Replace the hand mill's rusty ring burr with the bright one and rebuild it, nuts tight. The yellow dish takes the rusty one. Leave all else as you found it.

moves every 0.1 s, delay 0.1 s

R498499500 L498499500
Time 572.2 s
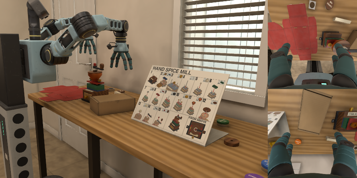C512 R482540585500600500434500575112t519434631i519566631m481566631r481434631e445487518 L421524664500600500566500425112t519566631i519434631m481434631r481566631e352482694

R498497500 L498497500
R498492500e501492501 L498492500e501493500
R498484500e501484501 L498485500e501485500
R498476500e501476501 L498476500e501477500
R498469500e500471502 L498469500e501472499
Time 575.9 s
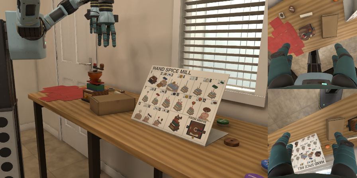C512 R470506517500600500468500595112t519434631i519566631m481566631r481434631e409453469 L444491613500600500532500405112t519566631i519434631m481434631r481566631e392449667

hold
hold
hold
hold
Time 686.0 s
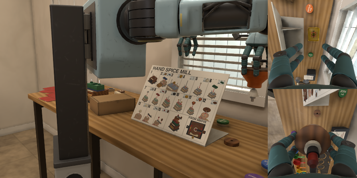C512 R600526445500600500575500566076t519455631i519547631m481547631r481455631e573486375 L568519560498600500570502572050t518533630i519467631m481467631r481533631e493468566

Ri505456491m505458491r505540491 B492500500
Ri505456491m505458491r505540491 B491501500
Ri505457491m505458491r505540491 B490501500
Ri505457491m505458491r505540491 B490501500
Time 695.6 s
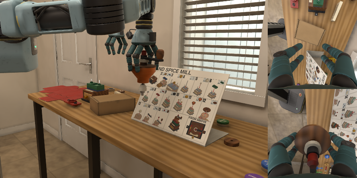C512 R509526465499600500575500566076t519455631i519547631m481547631r481455631e481486396 L477519579497600500570502572050t518533630i519467631m481467631r481533631e400468587

Ri505457491m505458491r505540491 B502529500
Ri505457491m505458491r505540491 B502537500
Ri505457491m505458491r505540491 B502543501
Ri505456491m505458491r505540491 B503549500
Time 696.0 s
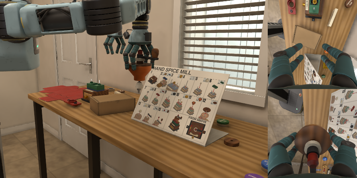C512 R504525481500600500575500567076t519455631i519547631m481547631r481455631e477486410 L472519595498600500569502572050t518533630i519467631m481467631r481533631e396468601

Ri505456491m505458491r505540491 B504553500
Ri505457491m505458491r505540491 B504557500
Ri505457491m505458491r505540491 B504560501
Ri505457491m505458491r505540491 B504563500
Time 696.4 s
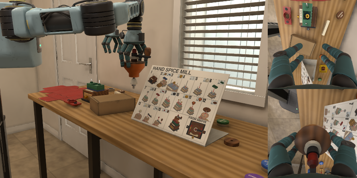C512 R499526503500600500575500566076t519455631i519547631m481547631r481455631e471486433 L466519617498600500569502572050t518533630i519467631m481467631r481533631e390468624

Ri505456491m505458491r505540491 B504565500
Ri505456491m505458491r505540491 B504566500
Ri505457491m505458491r505540491 B504565501
Ri505457491m505458491r505540491 B504563501
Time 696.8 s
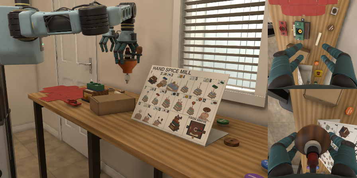C512 R491526530500600500575500567076t519455631i519547631m481547631r481455631e464486460 L459519645498600500569502572050t518533630i519467631m481467631r481533631e383468651

Ri505457491m505458491r505540491 B504560500
Ri505456491m505458491r505540491 B504557500
Ri505456491m505458491r505540491 B504553500
Ri505457491m505458491r505540491 B503549501
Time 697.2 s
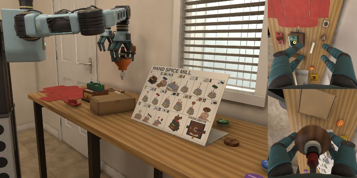C512 R485526554500600500575500567076t519455631i519547631m481547631r481455631e458486483 L452519668498600500569502572050t518533630i519467631m481467631r481533631e377468674

Ri505457491m505458491r505540491 B503543500
Ri505457491m505458491r505540491 B502537500
Ri505456491m505458491r505540491 B502530500
Ri505456491m505458491r505540491 B501522500
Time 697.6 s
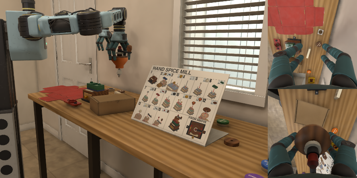C512 R480526570500600500575500567076t519455631i519547631m481547631r481455631e454486499 L448519684498600500569502572050t518533630i519467631m481467631r481533631e372468690

Ri505457491m505458491r505540491 B501514500
Ri505457491m505458491r505540491 B500507500
Ri505457491m505458491r505540491
Ri505456491m505458491r505540491
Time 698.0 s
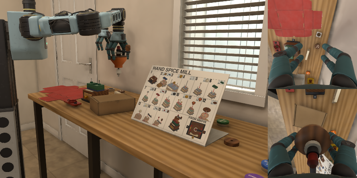C512 R479526573500600500575500567076t519455631i519547631m481547631r481455631e453486502 L447519688498600500569502572050t518533630i519467631m481467631r481533631e371468693

Ri505456491m505458491r505540491
Ri505457491m505458491r505540491
Ri505457491m505458491r505540491
Ri505457491m505458491r505540491
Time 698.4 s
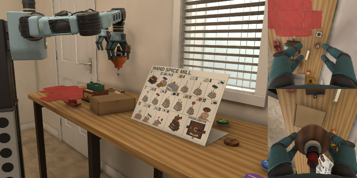C512 R480526573500600500575500567076t519455631i519547631m481547631r481455631e453486502 L447519687498600500569502572050t518533630i519467631m481467631r481533631e371468693

Ri505456491m505458491r505540491
Ri505456491m505458491r505540491
Ri505457491m505458491r505540491
Ri505457491m505458491r505540491
Ri505457491m505458491r505540491
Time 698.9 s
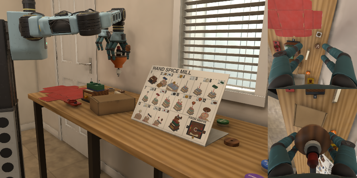C512 R479526573500600500575500567076t519455631i519547631m481547631r481455631e453486502 L447519687498600500569502572050t518533630i519467631m481467631r481533631e371468693

Ri505456491m505458491r505540491
Ri505456491m505458491r505540491
Ri505457491m505458491r505540491
Ri505457491m505458491r505540491 L499502499t500503500i500497500m500497500r500503500
Ri505457491m505458491r505540491 L500509500500501500500
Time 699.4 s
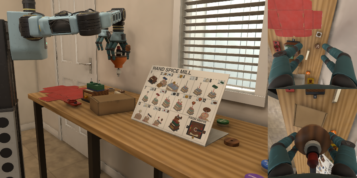C512 R479526573500600500575500567076t519455631i519547631m481547631r481455631e453486502 L447519687498600500569502572050t518533630i519467631m481467631r481533631e371468693

Ri505456491m505458491r505540491 L502521502500502500500
Ri505456491m505458491r505540491 L504538505500504499500
Ri505457491m505458491r505540491 L507554507500506499500
Ri505457491m505458491r505540491 L508568509500508499500
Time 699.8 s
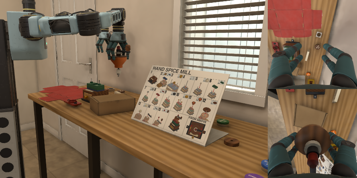C512 R479526573500600500575500567076t519455631i519547631m481547631r481455631e453486502 L448527688498600500571502570055t518536630i519464631m481464631r481536631e373471694

Ri505457491m505458491r505540491 L509575510500509499500
Ri505456491m505458491r505540491 L510579511500509499500
Ri505456491m505458491r505540491 L510580511500509498500e524528494
Ri505457491m505458491r505540491 L510581511501509498500e526531491
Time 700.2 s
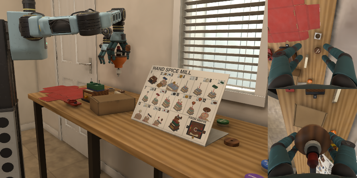C512 R480526573500600500575500567076t519455631i519547631m481547631r481455631e453486502 L452551692498600499577502563056t518536630i519464631m481464631r481536631e378480693

Ri505457491m505458491r505540491 L510579510501509498500
Ri505457491m505458491r505540491 L509574510501509498500
Ri505456491m505458491r505540491 L508564508501507498500
Ri505456491m505458491r505540491 L505548506501506498500
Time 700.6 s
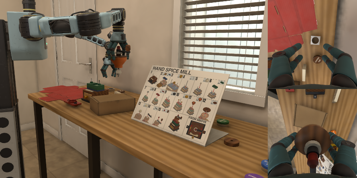C512 R480526573500600500575500567076t519455631i519547631m481547631r481455631e453486502 L455575695499600499583502555056t518536630i519464631m481464631r481536631e386491690

Ri505457491m505458491r505540491 L503531503
Ri505457491m505458491r505540491 L501516501
Ri505457491m505458491r505540491
Ri505456491m505458491r505540491
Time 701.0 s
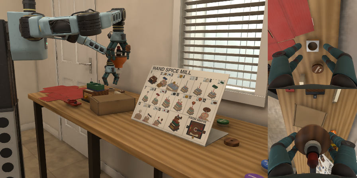C512 R480526573500600500575500567076t519455631i519547631m481547631r481455631e453486502 L457586696500600500585500552056t518536630i519464631m481464631r481536631e389496688

Ri505456491m505458491r505540491
Ri505457491m505458491r505540491
Ri505457491m505458491r505540491
Ri505457491m505458491r505540491 L498503500
Ri505456491m505458491r505540491 L498507500
Ri505456491m505458491r505540491 L498514500
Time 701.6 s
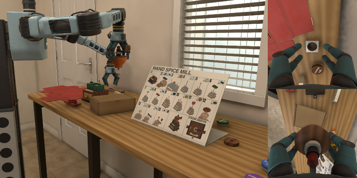C512 R480526573500600500575500567076t519455631i519547631m481547631r481455631e453486502 L457587697500600500585500552056t518536630i519464631m481464631r481536631e389496687

Ri505457491m505458491r505540491 L498519499
Ri505457491m505458491r505540491 L499520499
Ri505457491m505458491r505540491 L499517499
Ri505456491m505458491r505540491 L499510499
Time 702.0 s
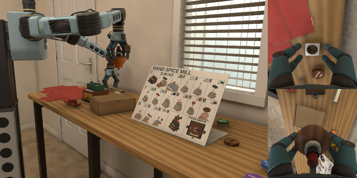C512 R480526573500600500575500567076t519455631i519547631m481547631r481455631e453486502 L457593697500600500585500552056t518536630i519464631m481464631r481536631e390500685

Ri505456491m505458491r505540491 L498505499
Ri505457491m505458491r505540491
Ri505457491m505458491r505540491
Ri505457491m505458491r505540491
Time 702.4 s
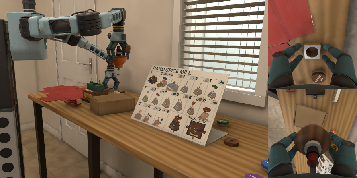C512 R479526573500600500575500567076t519455631i519547631m481547631r481455631e453486502 L457595697500600500585500552056t518536630i519464631m481464631r481536631e391501685

Ri505456491m505458491r505540491
Ri505456491m505458491r505540491 Lt500490500i500510500m500510500r500490500
Ri505457491m505458491r505540491 Lt500496500i500506500m500506500r500494500
Ri505457491m505458491r505540491 Li500503500m500503500r500497500
Ri505457491m505458491r505540491 Lt500496500i500505500m500505500r500495500
Ri505456491m505458491r505540491
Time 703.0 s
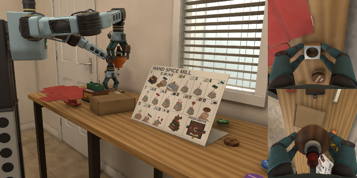C512 R480526573500600500575500567076t519455631i519547631m481547631r481455631e453486502 L457595697500600500585500552045t518531631i519470631m481470631r481530631e391501685

Ri505456491m505458491r505540491
Ri505457491m505458491r505540491 Li500506499m500506499r500495499
Ri505457491m505458491r505540491 Lt500491498i500516496m500516496r500484496
Ri505457491m505458491r505540491 Lt500484495i500526491m500526491r500475492
Ri505456491m505458491r505540491 Lt500483495i500527491m500526491r500474491
Ri505456491m505458491r505540491 L499495499i500526491
Ri505457491m505458491r505540491 L499488499
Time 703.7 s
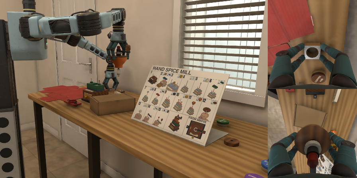C512 R480526573500600500575500567076t519455631i519547631m481547631r481455631e453486502 L457595697500600500585500552038t518527630i519473631m481473631r481527631e391501685

Ri505457491m505458491r505540491 L498477495
Ri505457491m505458491r505540491 L495465486500499500500
Ri505456491m505458491r505540491 L491455471500498500500
Ri505456491m505458491r505540491 L487449454500496500500
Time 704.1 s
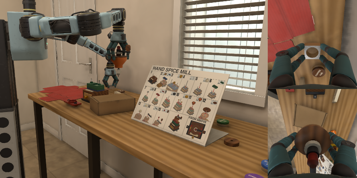C512 R480526573500600500575500567076t519455631i519547631m481547631r481455631e453486502 L456586694500600500585500553038t518527630i519473631m481473631r481527631e388495688

Ri505456491m505458491r505540491 L484447440499495500500
Ri505457491m505458491r505540491 L481448432499494500500e489465506
Ri505457491m505458491r505540491 L481450428499494500500e493468502
Ri505457491m505458491r505540491 L480451427499494501500
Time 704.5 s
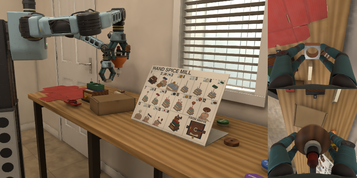C512 R479526573500600500575500567076t519455631i519547631m481547631r481455631e453486502 L451570674501600500582499558038t518527630i519473631m481473631r481527631e382483692

Ri505456491m505458491r505540491 L479454425499495501500
Ri505456491m505458491r505540491 L479457424500495501500
Ri505456491m505458491r505540491 L479465421500495501500
Ri505457491m505458491r505540491 L478476418500494501500
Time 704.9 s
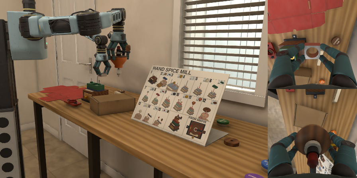C512 R480526573500600500575500567076t519455631i519547631m481547631r481455631e453486502 L445557651501600501578499562038t518527630i519473631m481473631r481527631e383476690

Ri505457491m505458491r505540491 L479491422499495501500e529489477
Ri505457491m505458491r505540491 L482510436499496501500e530497477
Ri505456491m505458491r505540491 L487522455499497500500
Ri505456491m505458491r505540491 L492527474
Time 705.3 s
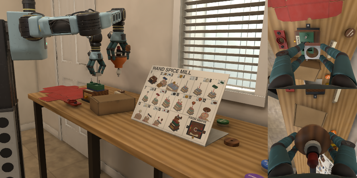C512 R480526573500600500575500567076t519455631i519547631m481547631r481455631e453486503 L439557629500600501575499566038t518527630i519473631m481473631r481527631e392474683

Ri505457491m505458491r505540491 L495523489499499500500
Ri505457491m505458491r505540491 L497514496
Ri505457491m505458491r505540491
Ri505456491m505458491r505540491
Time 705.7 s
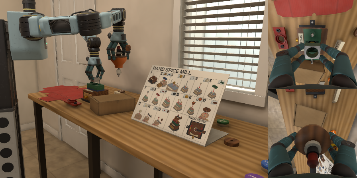C512 R480526573500600500575500567076t519455631i519547631m481547631r481455631e453486502 L438563627500600500574500567038t518527630i519473631m481473631r481527631e395476681

Ri505456491m505458491r505540491
Ri505457491m505458491r505540491
Ri505457491m505458491r505540491
Ri505457491m505458491r505540491
Ri505456491m505458491r505540491 L498500500500500501500
Ri505456491m505458491r505540491 L499503500500501504500
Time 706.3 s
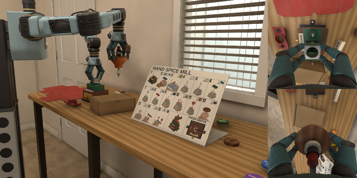C512 R480526573500600500575500567076t519455631i519547631m481547631r481455631e453486502 L438563627500600500574500567038t518527630i519473631m481473631r481527631e395476681

Ri505457491m505458491r505540491 L499507500500501507500
Ri505457491m505458491r505540491 L500508500500501507500
Ri505457491m505458491r505540491 L500507500500500505500
Ri505456491m505458491r505540491 L500505500
